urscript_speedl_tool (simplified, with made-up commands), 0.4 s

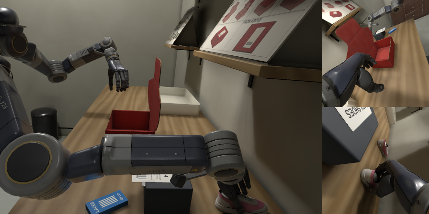R 223 369 438, 50 87 -4, 8 0 100, 34, tips 15 20 125, 21 70 126, 4 68 126, -13 66 121, -27 70 109. L -195 231 966, 3 98 -19, -60 17 78, 69, tips 15 -5 124, 21 -89 126, 4 -89 125, -12 -89 122, -27 -88 110. Base. Camera 1193, 3 30 95, 100 -9 0

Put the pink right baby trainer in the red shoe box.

right: speedl(in_tool([0.000, 0.000, 0.000, 0.00, 0.00, 0.00]), a=5)
right: rq_move(211)
right: set_thumb([0.001, 0.034, -0.006])
right: set_index([0.000, -0.022, -0.004])
right: set_middle([0.000, -0.010, -0.002])
right: set_ring([0.000, -0.007, -0.002])
right: set_little([0.000, -0.008, 0.000])
left: speedl(in_tool([0.000, 0.000, 0.000, 0.00, 0.00, 0.00]), a=5)
left: rq_move(71)
left: set_thumb([0.000, 0.000, 0.000])
left: set_index([0.000, 0.000, 0.000])
left: set_middle([0.000, 0.000, 0.000])
left: set_ring([0.000, 0.000, 0.000])
left: set_little([0.000, 0.000, 0.000])
set_base([0.000, 0.000, 0.000])
